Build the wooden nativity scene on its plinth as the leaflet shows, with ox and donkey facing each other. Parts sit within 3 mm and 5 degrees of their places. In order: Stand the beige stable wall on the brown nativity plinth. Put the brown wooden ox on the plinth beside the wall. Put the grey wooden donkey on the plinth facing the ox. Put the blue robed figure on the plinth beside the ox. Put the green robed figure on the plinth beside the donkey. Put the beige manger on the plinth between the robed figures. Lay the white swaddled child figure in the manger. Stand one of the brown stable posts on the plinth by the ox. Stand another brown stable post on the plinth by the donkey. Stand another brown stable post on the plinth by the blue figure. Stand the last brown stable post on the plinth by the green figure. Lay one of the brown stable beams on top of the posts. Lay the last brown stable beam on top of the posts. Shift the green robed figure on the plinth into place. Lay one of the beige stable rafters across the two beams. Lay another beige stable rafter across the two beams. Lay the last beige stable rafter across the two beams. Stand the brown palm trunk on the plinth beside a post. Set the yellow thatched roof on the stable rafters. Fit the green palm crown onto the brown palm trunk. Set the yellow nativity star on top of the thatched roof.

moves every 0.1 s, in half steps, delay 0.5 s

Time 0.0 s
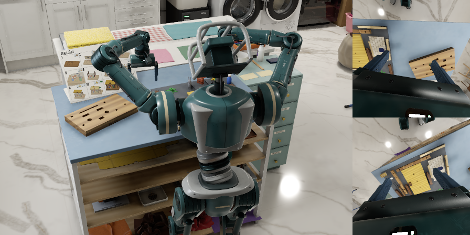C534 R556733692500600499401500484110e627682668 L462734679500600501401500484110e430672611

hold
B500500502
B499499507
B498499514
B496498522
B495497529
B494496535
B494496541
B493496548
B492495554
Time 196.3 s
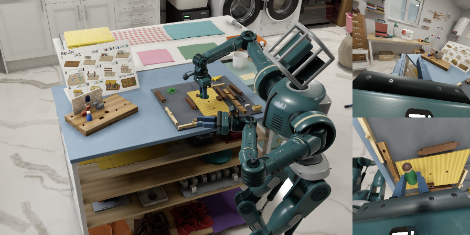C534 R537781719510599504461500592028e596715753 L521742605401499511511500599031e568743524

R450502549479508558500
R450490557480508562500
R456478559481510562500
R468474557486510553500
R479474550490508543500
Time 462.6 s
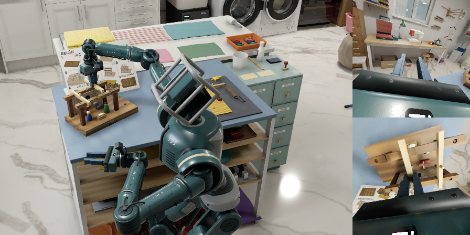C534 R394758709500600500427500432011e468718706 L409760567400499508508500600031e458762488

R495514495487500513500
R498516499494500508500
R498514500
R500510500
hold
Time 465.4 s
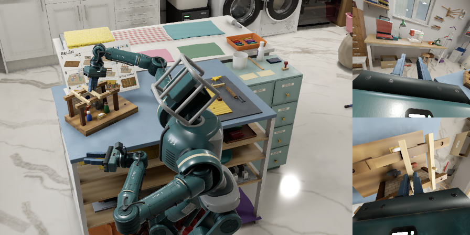C534 R391765706476594476431466436011e477733716 L409760567400499508508500600031e458762488

R505512503501500496500
R503512503506500490500
R503512503511500485500
R502514501516500480500
R502516501517500477500
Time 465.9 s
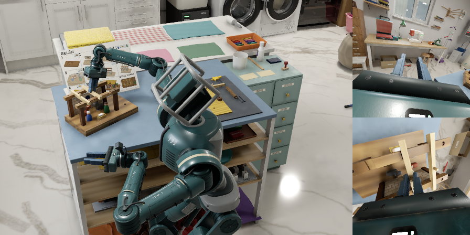C534 R391766706475594476432465435011e477734716 L409760567400499508508500600031e458762488

R498502500498500500500
R499502502
hold
hold
hold
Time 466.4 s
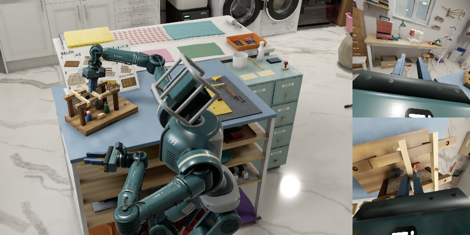C534 R391766707484597484429478433011e474729714 L409759567400499508508500600031e458762488

hold
hold
R500492498
R500488498500500502500
R500486498494500508500
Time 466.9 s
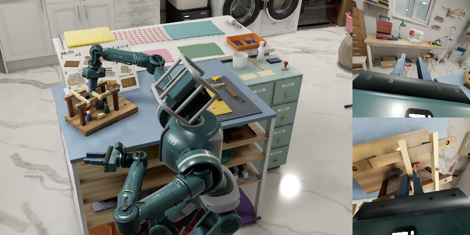C534 R391766707482597482430475434011e474729714 L409760567400499508508500600031e458762488

R497490497487500513500
hold
R500498498497500503500
hold
R500500500
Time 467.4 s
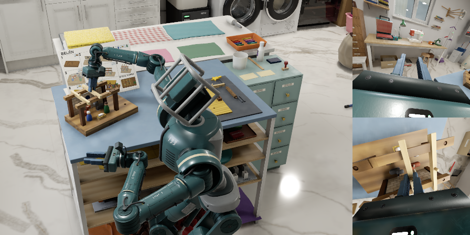C534 R391764707481596482430473434011e474729714 L409760567400499508508500600031e458762488

hold
hold
hold
R498502500
hold
R500500500
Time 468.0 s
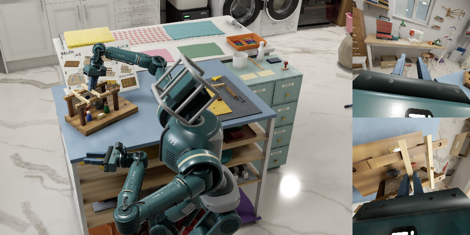C534 R391763706476594476432466435011e476732715 L409760567400499508508500600031e458762488

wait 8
R500502502
R500504502
R500504502
R500506500
R500508500
R500510500
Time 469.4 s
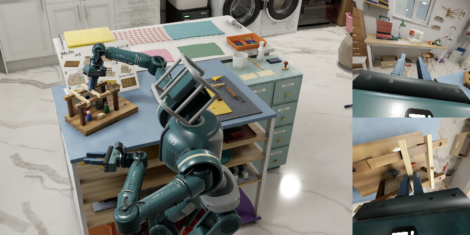C534 R391763706476594476432466435011e476732715 L409760567400499508508500600031e458762488

R502510500
R502508500
R502510501500500498500
R503510503
R503512505
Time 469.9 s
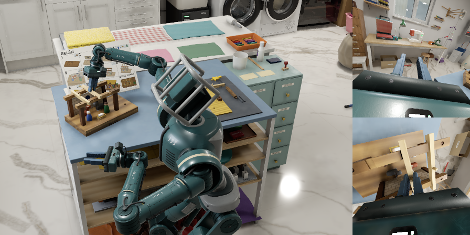C534 R391765706476594476432466435011e477733716 L409760567400499508508500600031e458762488

R505512503501500496500
R505512503506500490500
R503512503511500485500
R500514502516500480500
R502514501519500477500
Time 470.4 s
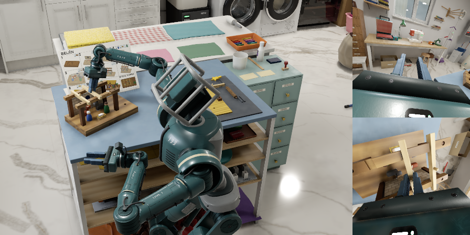C534 R391766707475594475432465436011e477734716 L409760567400499508508500600031e458762488

R502516501519500475500
R500516502517502476500
R499502502498500500500
hold
R500502502
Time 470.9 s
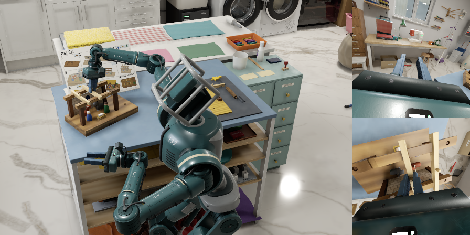C534 R391766707484597484429478433011e474729714 L409759567400499508508500600031e458762488

hold
hold
hold
hold
R500496500
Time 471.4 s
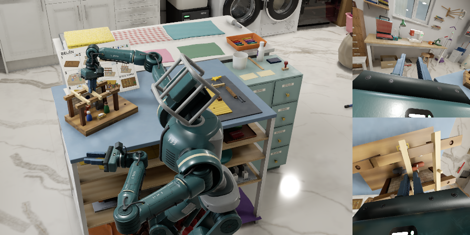C534 R392766707490599488428484432011e471724711 L409759567400499508508500600031e458762488

R500490500500500502500
R500488498496500507500
R498488499489500513500
R498492499481500517500
R498496499480500519500
R498500499487500513500
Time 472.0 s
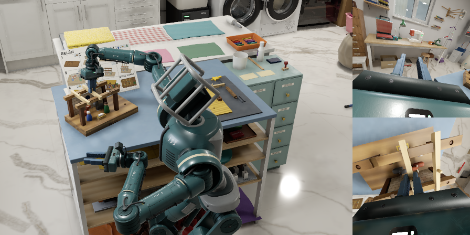C534 R391766707489599489428485432011e471724710 L409760567400499508508500600031e458762488

hold
hold
hold
hold
hold
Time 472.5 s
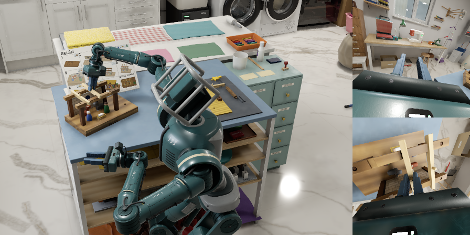C534 R391763706476594476432466436011e476732715 L409759567400499508508500600031e458762488

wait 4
R500500500500500498500
R502502500497500497500
R502502500497498497500
R500504500495498497500
R500506500
R500510500
R500510500
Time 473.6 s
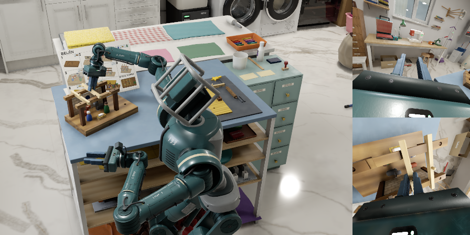C534 R391763706476594476432466436011e476731715 L409760567400499508508500600031e458762488

R500510500
R500508502
R502510501
R503510503
R503510505501500496500
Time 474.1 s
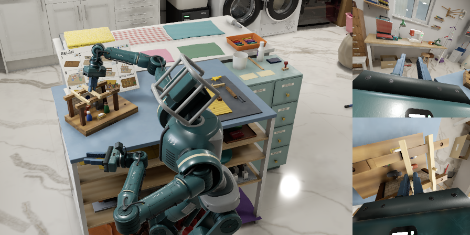C534 R391765706478594473431465436011e476732715 L409760567400499508508500600031e458762488

R503512505504500493500
R503512503508500490500
R503512503512500483500
R502514501517500477500
R502516501521500477500
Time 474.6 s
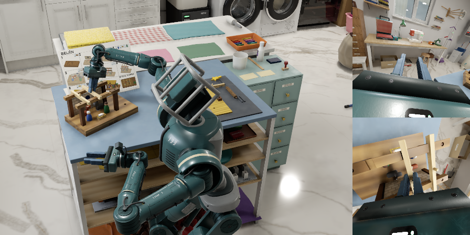C534 R391766706478593472432465436011e476732715 L409760567400499508508500600031e458762488

R502518501521500477500
R499502502493500506500
hold
R500502502492500508500
R500502498
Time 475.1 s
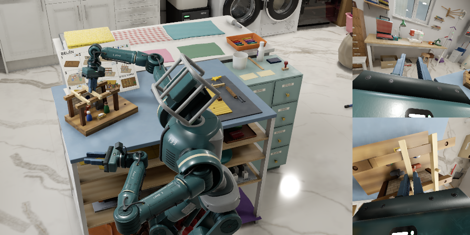C534 R391766706489598483429480433011e470724710 L409760566400499508508500600031e458762488

hold
hold
hold
hold
hold
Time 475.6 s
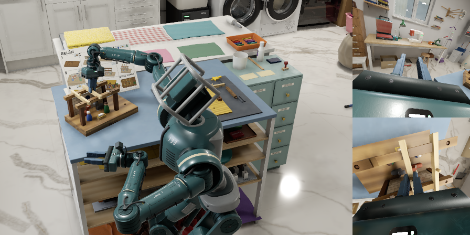C534 R391766707487597481429478433011e472726711 L409759567400499508508500600031e458762488

hold
R500500500
R500500500501500498500
R500500500506500492500
R500500500509500488500
R500500500511500485500
R500500500512500483500
R500500500512500483500
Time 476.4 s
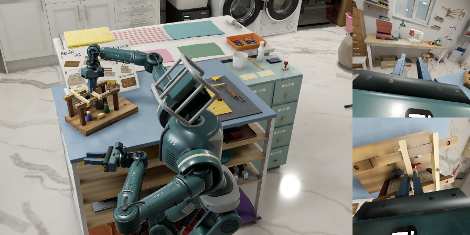C534 R391766707488598482429478433011e471725711 L409760567400499508508500600031e458762488

R500500500509500488500
R500502500505500495500
R500504500
R500506500
R500506500
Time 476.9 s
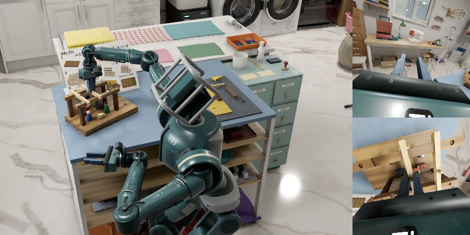C534 R391766707499600490427493432011e466720706 L409760567400499508508500600031e458762488

R500506500
R500510500
R500510500
R500500500500500500500
R500500500500500498500
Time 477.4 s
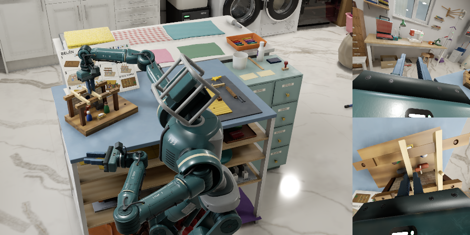C534 R391767707505600495427500432011e463719703 L409760567400499508508500600031e458762488

hold
hold
hold
hold
hold
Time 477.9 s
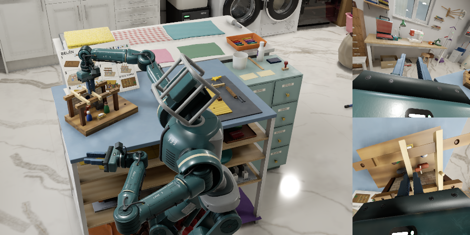C534 R391767707504600495427500432011e463719704 L409760567400499508508500600031e458762488

hold
R500500500
R500498500
R499498502
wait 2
R500502500
hold
R500504500
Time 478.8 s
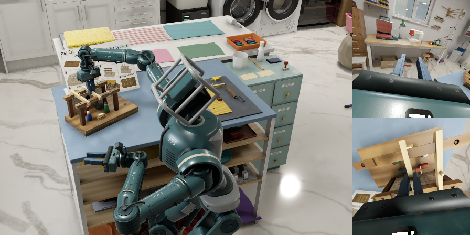C534 R391767707505600495427500432011e463719703 L409760567400499508508500600031e458762488

R500506500498500499500
R500508500
R500510500495500497500
R498500500500500500500
R500500500500500498500
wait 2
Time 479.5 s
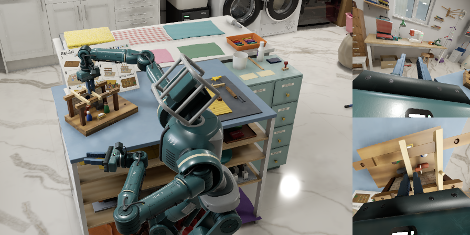C534 R391767707505600495427500432011e463719703 L409759567400499508508500600031e458762488

hold
hold
hold
R500500500498500499500
hold
hold
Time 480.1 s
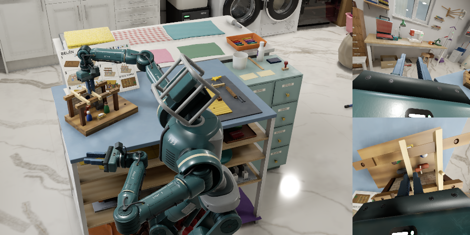C534 R391767707506600494427500431011e462719703 L409760567400499508508500600031e458762488

R502500500
hold
R500502500
R500504500
R500506500
R500508500
R502508500
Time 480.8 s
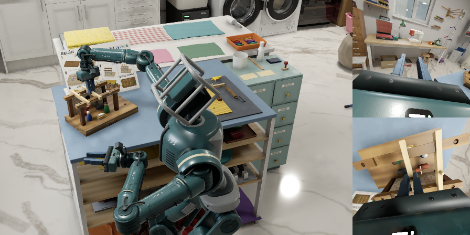C534 R391767707506600493427500431011e462719703 L409760567400499508508500600031e458762488

R500500500500500500500
R500500500500500498500
hold
hold
hold
hold
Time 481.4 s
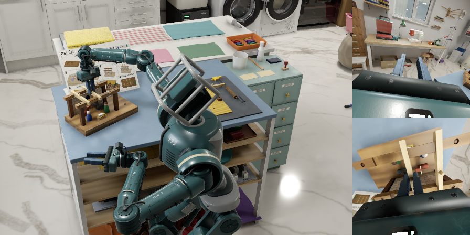C534 R391767707506600493427500431011e462719703 L409759567400499508508500600031e458762488

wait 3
R500502500
R500504500
hold
R502506500
R502506500498500499500
R500508500
hold
R500510500
hold
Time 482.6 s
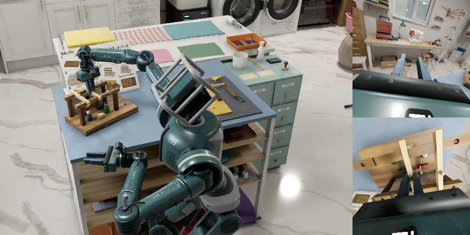C534 R391767707506600494427500431011e462719703 L409759567400499508508500600031e458762488

R502512500
hold
hold
hold
hold
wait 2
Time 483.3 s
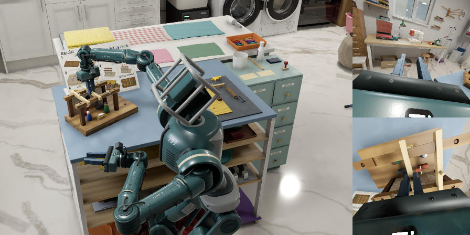C534 R391767707506600493427500431011e462719703 L409759567400499508508500600031e458762488

R500510502
hold
hold
R502508500
hold
hold
R502508500
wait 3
R502510500
R502514500
R502516501
R502518501
R499502502500500498500
hold
R500502500
hold
hold
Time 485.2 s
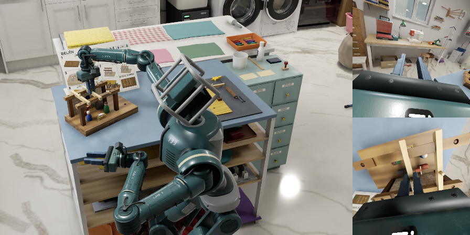C534 R391767707506600493427499431011e462719703 L409759567400499508508500600031e458762488

hold
R502500500
R502498500
hold
R500498500
R500498500
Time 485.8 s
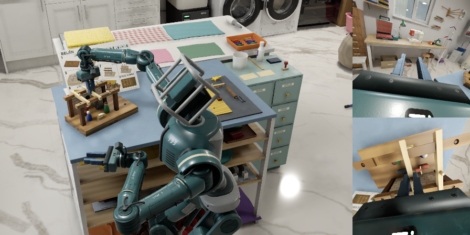C534 R391767707506600493427500431011e462719703 L409759567400499508508500600031e458762488

hold
hold
R502500500
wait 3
R500502500
R500504500
R500506500
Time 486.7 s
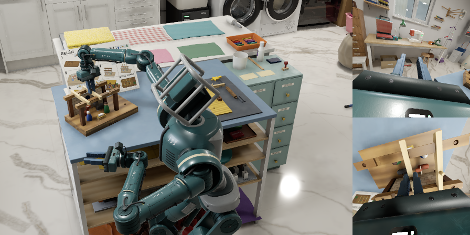C534 R392766707506600493427500431011e463719703 L409760567400499508508500600031e458762488

R500506500
R500508500
R500510500
R500500500500500500500
hold
hold
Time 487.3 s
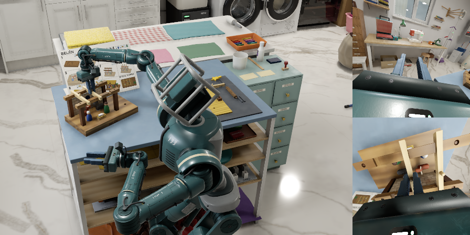C534 R392767707506600493427500431011e463719703 L409759567400499508508500600031e458762488

hold
hold
hold
R500500500500500500510
hold
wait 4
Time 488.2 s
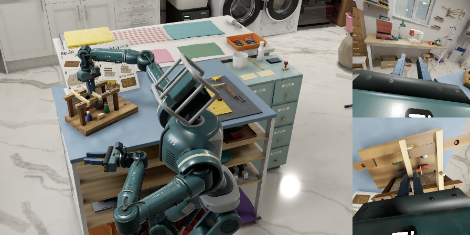C534 R392767707506600493427500431011e463719703 L409760567400499508508500600031e458762488

R500492500
R500482500
R500468500
R500456500
R500448498
R502446500500500498495
R502448500500502498500
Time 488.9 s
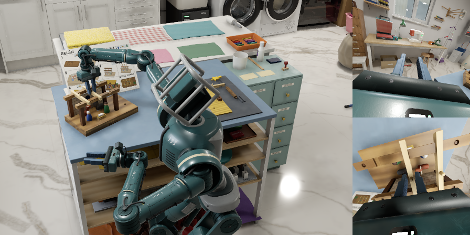C534 R392766707506600493427500431021e463718703 L409760567400499508508500600031e458762488

R505454503500504500500
R520470514500514502500
R538490524502528501500
R562516539502544500500
R577534548502556500500
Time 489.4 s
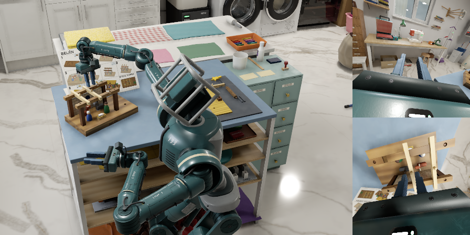C534 R392754707506600493427500432018e461715699 L409760567400499508508500600031e458762488

R579540549502556501500e591534557
R577540548502554501500e587534546
R574540546502554500500e583522530
R577542548502554500500e583502514
R582540551504556499500e585494505
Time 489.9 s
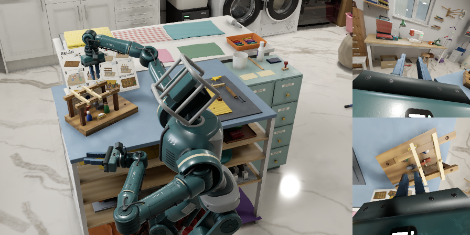C534 R400749712504600493414500448016e469714704 L409760567400499508508500600031e458762488

R586540552503558497500e584496499
R589544555501558498500e580492492
R591544555501558498500
R591542555503558497500e569498486
R590542553503556497500e563504487
